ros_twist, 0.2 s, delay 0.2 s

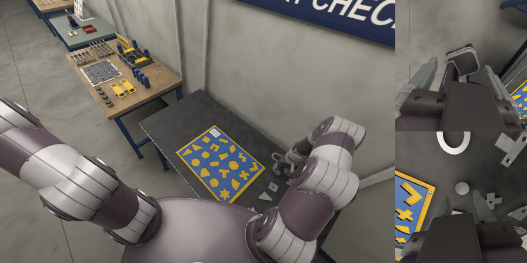R 416 -397 57, 0 1 -100, -8 -100 -1, 50. L 170 459 195, 0 0 -100, 84 -54 0, 94. Base. Camera 16 9 874, 59 8 -80, 13 -99 0

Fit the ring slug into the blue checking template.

right_twist: {linear: {x: -0.002, y: 0.000, z: 0.001}, angular: {x: 0.00, y: 0.00, z: 0.00}}
right_gripper: {position: 0.050}
left_twist: {linear: {x: 0.000, y: 0.002, z: -0.001}, angular: {x: 0.00, y: 0.00, z: 0.00}}
left_gripper: {position: 0.094}
cmd_vel: {linear: {x: 0.000, y: 0.000}, angular: {z: 0.00}}
